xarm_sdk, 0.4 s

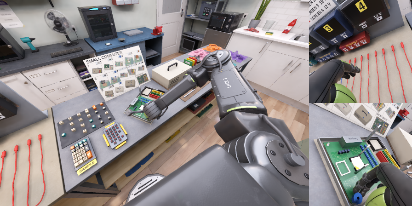R 433 -174 38, 0 1 -100, 94 -34 0, 17, tips 15 25 124, 24 56 126, 6 57 126, -10 40 66, -22 39 59. L 349 470 219, 0 0 -100, -82 -57 1, 96, tips 15 12 123, 21 -106 124, 4 -106 125, -13 -107 122, -28 -104 102. Base. Head -28 48. Camera 92 -36 571, 59 -32 -74, -47 -88 0
right.set_servo_cartesian([432.7, -173.9, 38.1, -179.9, -0.5, 69.8])
right.set_gripper_position(152)
right.move_thumb(14.8, 24.7, 124.0)
right.move_index(23.6, 56.2, 125.7)
right.move_middle(6.0, 57.5, 125.9)
right.move_ring(-10.3, 40.3, 65.7)
right.move_little(-21.7, 39.3, 59.4)
left.set_servo_cartesian([349.0, 469.9, 219.5, 179.7, 0.0, -55.4])
left.set_gripper_position(850)
left.move_thumb(15.1, 12.0, 123.1)
left.move_index(21.1, -105.7, 124.2)
left.move_middle(4.0, -106.2, 125.3)
left.move_ring(-12.5, -106.9, 121.5)
left.move_little(-28.1, -104.4, 102.2)
base.move(0.0, 0.0, 0.0)
head.move(-28.1, 47.9)

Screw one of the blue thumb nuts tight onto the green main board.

right.set_servo_cartesian([431.7, -174.0, 37.4, -179.8, -0.1, 27.9])
right.set_gripper_position(0)
right.move_thumb(17.0, 42.7, 119.9)
right.move_index(21.6, 48.5, 122.4)
right.move_middle(6.0, 49.9, 121.9)
right.move_ring(-10.3, 40.3, 62.7)
right.move_little(-20.6, 40.3, 56.0)
left.set_servo_cartesian([349.0, 470.6, 219.1, 179.8, 0.0, -55.4])
left.move_ring(-12.6, -106.9, 121.5)
base.move(0.0, 0.1, 0.0)
